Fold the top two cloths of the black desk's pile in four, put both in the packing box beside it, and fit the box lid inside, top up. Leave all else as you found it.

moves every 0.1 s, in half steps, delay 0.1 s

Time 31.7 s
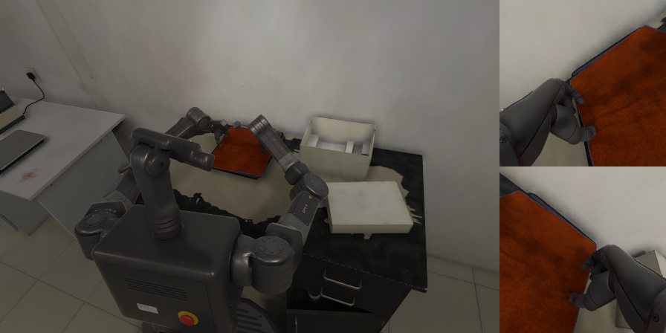C544 R496700482496600503535499594029t515516625i515577625m506544574r490540566l478539559e528671391 L447700501506600500465502406029t515484625i515423625m506456574r490460566l479460559e379665424

R499522498t500504500i500495500e501506497 L501522497t500496500i500505500
R499510498t500504500i500495500 L501512497t500496500
R501502497t500505500i500495500 L499502498t500496500i500504500
Ri500495500 Lt500495500i500505500
Rt500505500i500494500 Lt500495500
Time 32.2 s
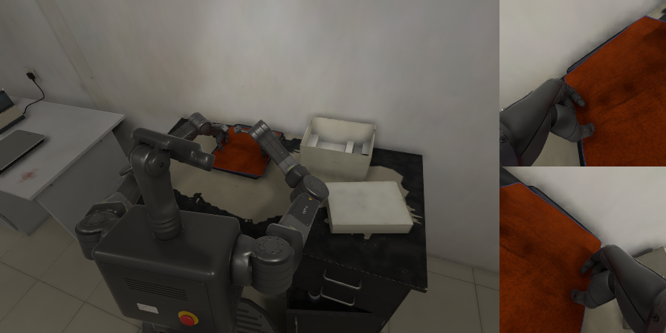C544 R496705483496600503535499594021t515521625i515571626m506544574r490540566l478539559e528673390 L447705501506600500465502406022t515479625i515428625m506456574r490460566l479460559e379668423

Rt500506500i500494500 Lt500494500i500505500
Rt500506500i500494500 Lt500494500i500505500
Rt500506500i500493500 Lt500494500i500505500
Rt500507499i501493499 Lt499494499i500505500
R500496500t500507499i501492499 Lt499493499i500506500
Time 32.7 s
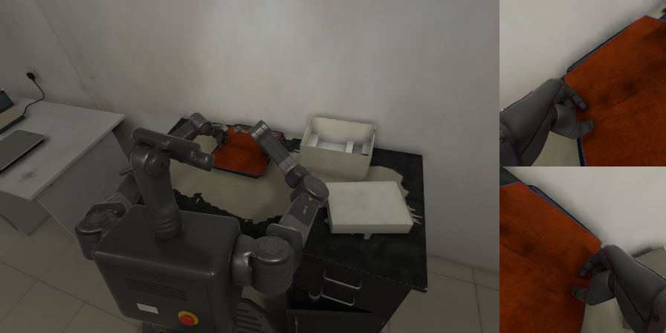C544 R496705483496600503535499594012t515527625i515564626m506544574r490540566l478539559e528673390 L447705501506600500465502406012t516473625i515434626m506456574r490460566l479460559e379668423

Rt500507499i501493499 Li501506500
Ri500495500 Lt500495500i501507500
Rt499504500i500495500 Lt500496500i501507500
Rt499504500i500495500 Lt500496500i500507500
Rt500505500i501494499 Lt500495500i501508499
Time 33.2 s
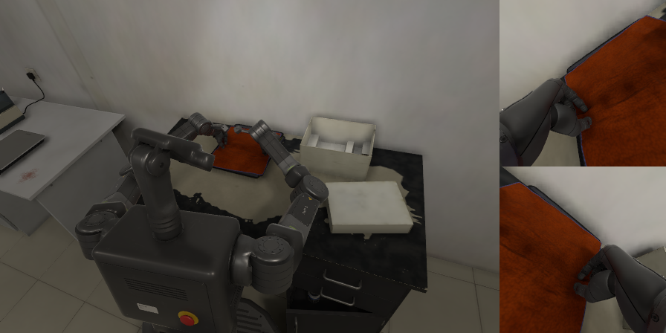C544 R496705483496600503535499594000t515535624i516556626m506544574r490540566l478539559e528673390 L447705501506600500465502406002t515466625i516441626m506456574r490460566l479460559e379668423

Rt500505500i501494499 Lt500494500i501509498
Rt500506500i501494499 Lt500494500i501509498
R501498497t500507499 Lt500493499
Rt500508499i501497499 Li501504499
Rt500508498i501493498m500500499 Lt501490497i502508498m500500499r500500499
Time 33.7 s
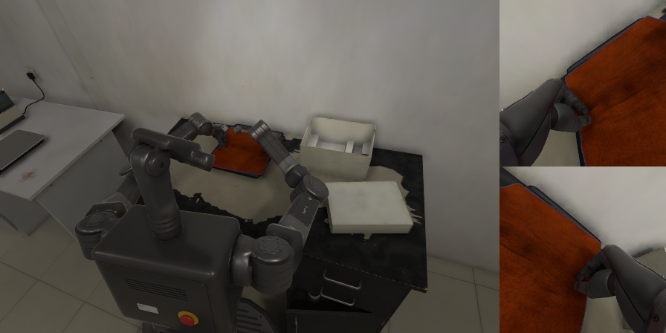C544 R496705483496600503535499594000t515538626i516554626m506544574r490540566l478539559e528673390 L447705501506600500465502406000t515464626i516447626m506456574r490460566l479460559e379668423

Rt501512496i502488496m500500497r500500498l501500498 Lt501486495i502513495m500500497r500500497l500500498
Rt501515494i502483494r500500497 Lt501484494i502516494l501500497
Rm500500497l501500497 Lm500500497r500500497
Rm500500497r500500497l501500497 Lm500500497r500500497l501499498
Rt501514495i502487495m500500497r500500497 L501496497t501486495i502514495m500500497r500500497l500500498
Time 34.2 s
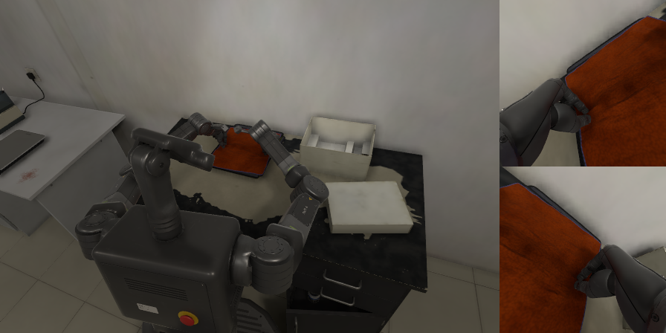C544 R496705483496600503535499594000t515538625i516553626m506544571r490540564l479539557e528673390 L447705501506600500465502406000t515462625i516447626m506456571r490460563l479460557e379668423

R501490497t501512496i502489496m500500497r500500497l500500498 L501488497t501488496i502511496m500500497r500500497l500500498
R501478497t501510497i502491497m500500497r500500497l500500498 L501478497t501490497i502509497m500500497r500500497l500500498
R499462498t500508498i501492498m500500497r500501498l500501498 L499460498t501491498i502508498m500500497r500499498l500499498
R499450498i501493498m500500499l500501499 L499446498t500492498i501507498m500500499l500499499
R498442497t500507498m500500501r500502500l500501501 L499436498t500493498m500500501r499499501l500500501e505464509
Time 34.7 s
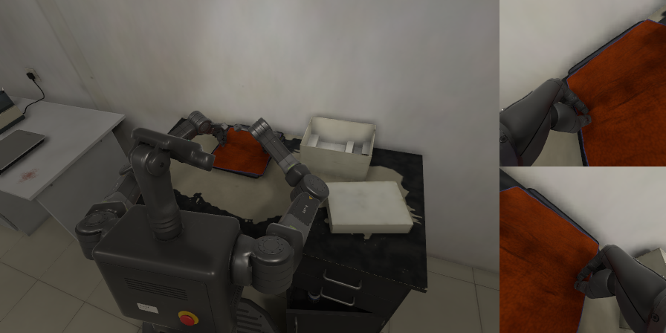C544 R496702483496600503535499594000t515538625i517553626m506544567r490540560l479539554e528671391 L447702501506600500465502406000t515463625i517446626m506456567r491460559l479460554e379667424

R499440498t500507498i501495498m500500502r500501502l500500502 L500438496t500493498i500506498m500500502r499499502l500501502
R499450498m500500503l500500502 L501448497m500500503r500500503l500501502
R499460498m500500503r500500502l500499502 L501460497t501494498i501505498m500500503l501501502
R501478497r500500502 L501476497r500500502
Rm500500502l501500502 Lm500500502r500500502l501500502
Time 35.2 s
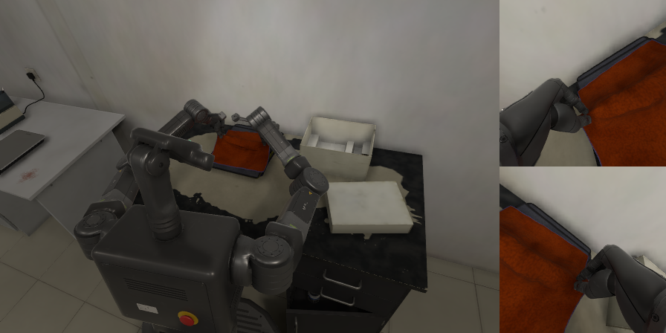C544 R496690483496600503535499594000t515537626i517552626m506544569r490541561l478540556e528665393 L447689500506600500465502406000t515464625i516448626m506456569r490459561l478460555e380660425

R501496497
Ll500500501
Rm500500501r500500501 Lm500500501
R501492497t500510497i501494498 L499492498t501490498i501506498
R499480494i501493498m500500499r499500499l500500499 L499480494m500500499r500500499l500500499
R496460489t500511497m500500498 L496460489m500500498r500500498
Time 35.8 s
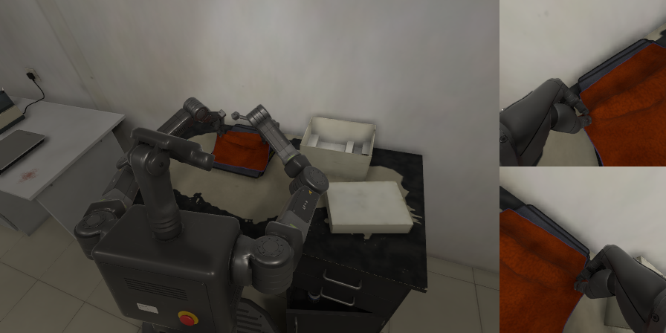C544 R496688483496600503535499594000t515537626i517552626m506544572r491541564l479540557e528665393 L447688500506600500465502406000t515464626i517448626m506456572r490459563l479461557e380659425

R494434481m500500497r500500498l500500498 L495434482t501489497i501507498l500499498
R491414475 L492414474m500500498
R488404470r500500499e502452508 L491404468
R483414459 L487414457
R479438443 L479440443r500499499e467478498
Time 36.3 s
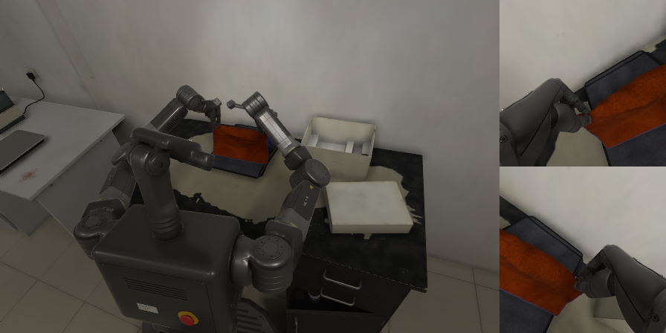C544 R494671478496600503535498594000t515538626i516553626m506544569r490541561l479540556e529658394 L446671495506600500465502406000t515463626i517447626m506456569r490459561l478460555e378653426

R471468429 L474466430
R466488416500502500500 L467488418498502501500
R465498410e521516488 L465498414
R464504408e527500487 L466504411
R466510411e532484484 L468510415500502500500
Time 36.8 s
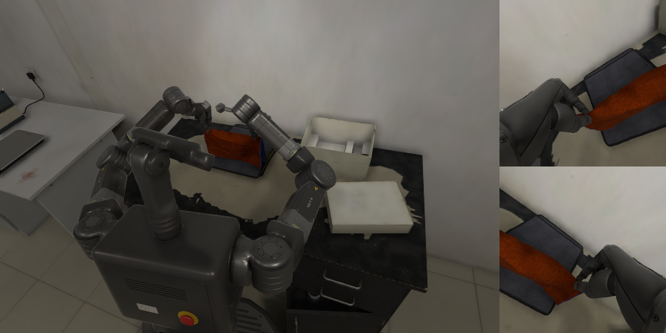C544 R487665460496600504536498593000t515538626i516553626m506544569r490541561l479540555e533657392 L439665478506600500465502406000t515463626i517447626m506456569r490458561l478460555e366653424

R470522423e532480484 L473524424
R476538433e531482482 L476538433
R477554444e530486483 L479554443
R479560447e528486484 L479558447
R479564443e524486486 L478564446
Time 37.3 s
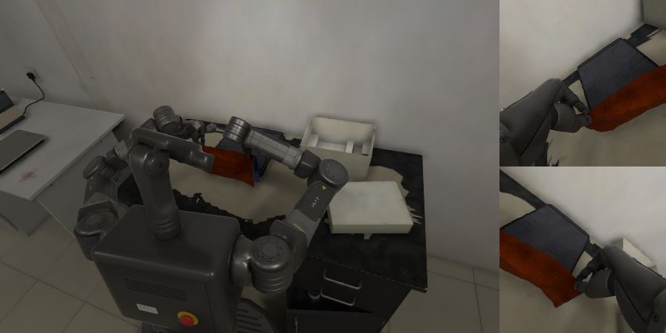C544 R480674443497600504536498593000t515538626i516553626m506544569r490541561l479540555e540654388 L432673461506600501464503407000t515463626i517447626m506456569r490458561l478460555e353659418

R478560441e516490488 L478560441
R477560439e508504493 L477560439
R477558439e502504496 L477558439
R477562439498502501500e500510500 L477562439
R478558441e494518501 L478558441
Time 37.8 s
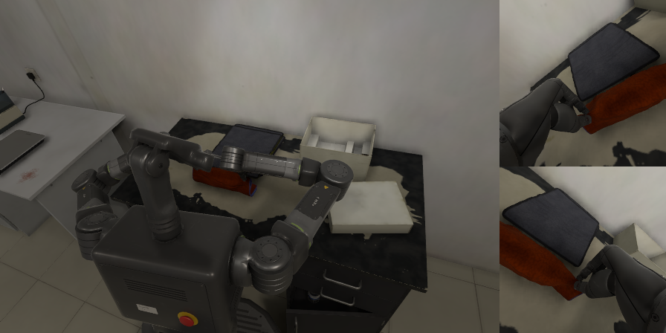C544 R475689429496600504536498593000t515538626i516553626m506544569r490541561l479540555e544653386 L427689447506600501464503407000t515463626i517447626m506456569r490458561l478460555e343667410

R477562439e490530503 L480562440
R478560441e488518507 L478560441498500501500
R479558443e484512509 L479558443
R480550449e484514509 L480550449
R484536461e486512508 L487536461
